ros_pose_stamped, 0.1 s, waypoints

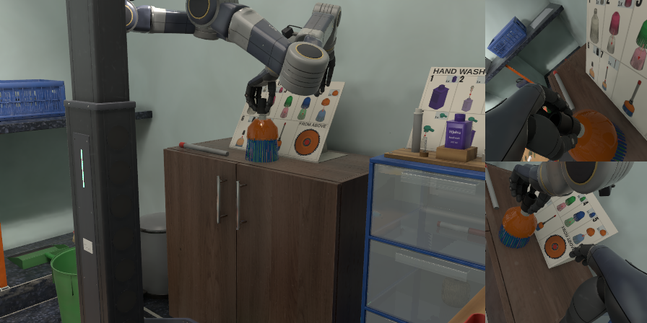R 431 -277 245, 0 0 -100, 77 63 0, 96, tips 15 -22 118, 21 115 118, 4 116 120, -12 116 116, -28 110 98. L 474 -37 182, 2 4 -100, -7 -100 -4, 27, tips 13 -27 124, 22 -68 126, 4 -70 126, -13 -62 122, -28 -64 109. Base. Camera -756 -1115 344, 71 68 -21, 69 -72 0
right_pose: {position: {x: 0.4309, y: -0.2765, z: 0.2453}, orientation: {x: -0.428, y: -0.904, z: 0.000, w: 0.001}}
right_gripper: {position: 0.0960}
right_thumb: {thumb_x: 0.0146, thumb_y: -0.0216, thumb_z: 0.1178}
right_index: {index_x: 0.0213, index_y: 0.1152, index_z: 0.1184}
right_middle: {middle_x: 0.0042, middle_y: 0.1160, middle_z: 0.1196}
right_ring: {ring_x: -0.0123, ring_y: 0.1162, ring_z: 0.1161}
right_little: {little_x: -0.0276, little_y: 0.1103, little_z: 0.0980}
left_pose: {position: {x: 0.4742, y: -0.0368, z: 0.1824}, orientation: {x: -0.999, y: 0.033, z: -0.007, w: 0.021}}
left_gripper: {position: 0.0267}
left_thumb: {thumb_x: 0.0131, thumb_y: -0.0273, thumb_z: 0.1239}
left_index: {index_x: 0.0217, index_y: -0.0683, index_z: 0.1255}
left_middle: {middle_x: 0.0044, middle_y: -0.0697, middle_z: 0.1257}
left_ring: {ring_x: -0.0125, ring_y: -0.0615, ring_z: 0.1218}
left_little: {little_x: -0.0280, little_y: -0.0638, little_z: 0.1091}
base: {forward: 0.0000, left: 0.0000, turn_left: 0.000}

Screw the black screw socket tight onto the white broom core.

right_pose: {position: {x: 0.4313, y: -0.2767, z: 0.2458}, orientation: {x: -0.428, y: -0.904, z: 0.000, w: 0.001}}
right_thumb: {thumb_x: 0.0146, thumb_y: -0.0217, thumb_z: 0.1178}
right_middle: {middle_x: 0.0042, middle_y: 0.1160, middle_z: 0.1195}
right_ring: {ring_x: -0.0132, ring_y: 0.1168, ring_z: 0.1160}
right_little: {little_x: -0.0280, little_y: 0.1121, little_z: 0.0965}
left_pose: {position: {x: 0.4740, y: -0.0370, z: 0.1805}, orientation: {x: -0.999, y: 0.033, z: -0.007, w: 0.021}}
left_gripper: {position: 0.0120}
left_thumb: {thumb_x: 0.0179, thumb_y: -0.0647, thumb_z: 0.1078}
left_index: {index_x: 0.0202, index_y: -0.0440, index_z: 0.1170}
left_middle: {middle_x: 0.0045, middle_y: -0.0540, middle_z: 0.1201}
left_little: {little_x: -0.0279, little_y: -0.0646, little_z: 0.1091}
base: {forward: -0.0003, left: 0.0002, turn_left: -0.001}
